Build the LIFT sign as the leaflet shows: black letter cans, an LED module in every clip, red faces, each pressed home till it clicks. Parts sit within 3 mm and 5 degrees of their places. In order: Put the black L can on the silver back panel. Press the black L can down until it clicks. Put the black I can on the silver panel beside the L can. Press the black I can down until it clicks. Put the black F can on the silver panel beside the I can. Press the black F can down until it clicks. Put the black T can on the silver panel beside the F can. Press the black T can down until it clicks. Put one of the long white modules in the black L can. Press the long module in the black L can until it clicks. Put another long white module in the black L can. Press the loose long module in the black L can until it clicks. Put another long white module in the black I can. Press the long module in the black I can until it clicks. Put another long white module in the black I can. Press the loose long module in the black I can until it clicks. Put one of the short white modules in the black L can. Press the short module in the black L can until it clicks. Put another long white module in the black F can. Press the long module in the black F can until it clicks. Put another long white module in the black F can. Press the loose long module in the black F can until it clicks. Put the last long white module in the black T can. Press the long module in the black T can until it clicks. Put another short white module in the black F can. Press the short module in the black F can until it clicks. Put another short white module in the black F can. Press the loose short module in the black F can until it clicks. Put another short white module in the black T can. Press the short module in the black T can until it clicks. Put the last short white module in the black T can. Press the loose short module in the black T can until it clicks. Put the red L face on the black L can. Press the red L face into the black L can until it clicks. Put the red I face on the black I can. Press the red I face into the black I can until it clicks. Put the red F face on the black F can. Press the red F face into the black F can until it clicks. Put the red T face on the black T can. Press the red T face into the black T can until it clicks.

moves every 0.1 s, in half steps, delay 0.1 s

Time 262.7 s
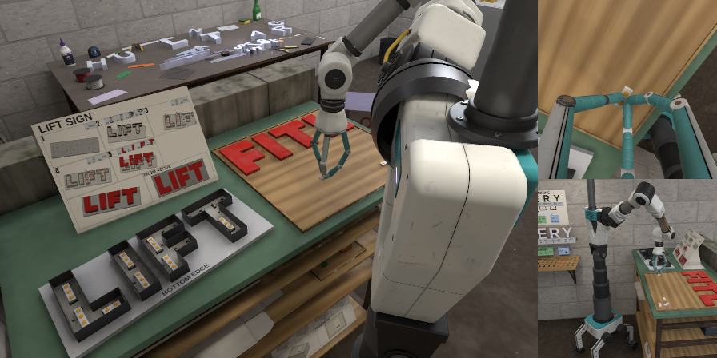C537 R528647451500600499560499420004t500487698i504504697m494504697e591511455

R371498449501496502500
R370498452
R370498452
R370498452500498500500
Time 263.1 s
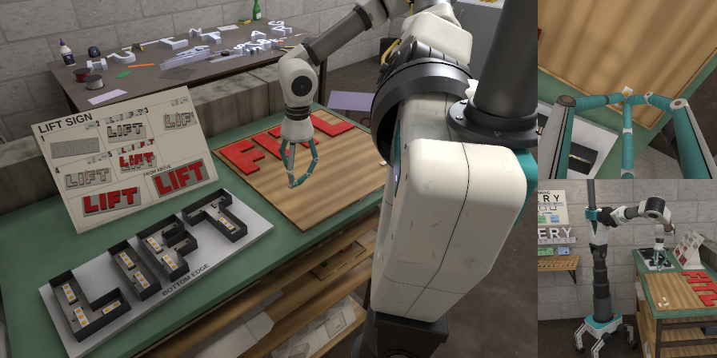C537 R506647443500600499562500421004t500487698i504504697m495504697e580532467

R371498449
R371498449
R371498449503498501500
R371498449
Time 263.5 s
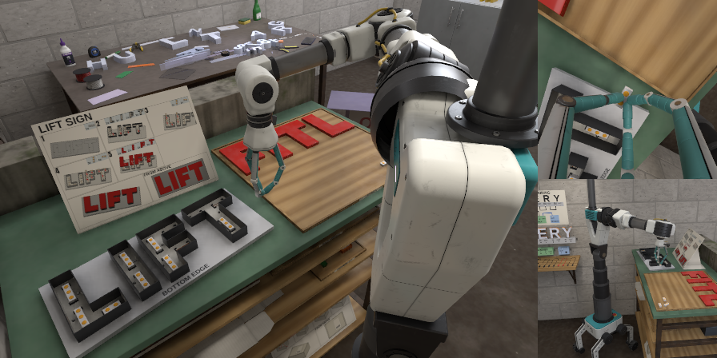C537 R483647435500600499562499422003t500487698i504504697m494504697e564566471

R371498449503496501500
R371498449e363598466
R374498452
R380496454501498502500
